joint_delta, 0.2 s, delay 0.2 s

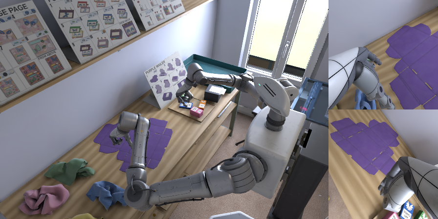R joints 49 59 -34 117 75 -91 31, 596 -259 202, -30 -9 -95, 84 45 -31, 0, tips 23 48 87, 19 51 134, 7 47 80, -10 43 72. L joints 54 44 -40 104 49 -95 64, 700 202 185, -17 -11 -98, -97 -14 19, 74, tips 9 10 133, 16 -112 134, 7 -47 80, -10 -43 71. Torso joints 718. Base. Camera -27 853 1172, 45 -64 -62, -82 -57 -1

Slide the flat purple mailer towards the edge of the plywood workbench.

R501469491455455545472500t500500501i500500500m501500500r500500500 L488498496495493513495499t500500500i500500501m500500500r500500500 B500500500
